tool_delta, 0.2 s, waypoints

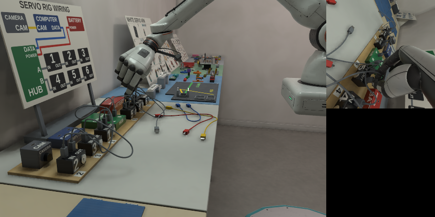R -139 248 1068, -48 87 7, -21 -4 -98, 0, tips 30 62 175, 31 82 175, 8 53 98, -14 52 85, -30 52 79. Base. Camera 344, 0 28 96, 100 -1 0

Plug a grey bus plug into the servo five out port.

R502500504t503521490i499487495r500499501l501500500 B500500500
